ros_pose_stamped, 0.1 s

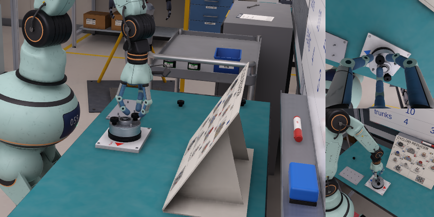R 300 -125 88, 0 0 -100, -7 -100 0, 34, tips 0 -25 147, 21 12 147, -21 12 147. Base. Camera 662 -1606 656, -17 92 -34, 98 20 5
pose: {position: {x: 0.3000, y: -0.1254, z: 0.0885}, orientation: {x: -0.999, y: 0.035, z: 0.001, w: 0.001}}
gripper: {position: 0.0336}
thumb: {thumb_x: 0.0000, thumb_y: -0.0250, thumb_z: 0.1469}
index: {index_x: 0.0215, index_y: 0.0125, index_z: 0.1470}
middle: {middle_x: -0.0213, middle_y: 0.0122, middle_z: 0.1469}
base: {forward: 0.0000, left: 0.0000, turn_left: 0.000}

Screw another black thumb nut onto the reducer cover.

pose: {position: {x: 0.3049, y: -0.1087, z: 0.1005}, orientation: {x: -1.000, y: 0.013, z: 0.001, w: 0.001}}
gripper: {position: 0.0332}
thumb: {thumb_x: 0.0000, thumb_y: -0.0254, thumb_z: 0.1474}
index: {index_x: 0.0212, index_y: 0.0125, index_z: 0.1471}
middle: {middle_x: -0.0211, middle_y: 0.0122, middle_z: 0.1469}
base: {forward: 0.0001, left: 0.0000, turn_left: 0.000}
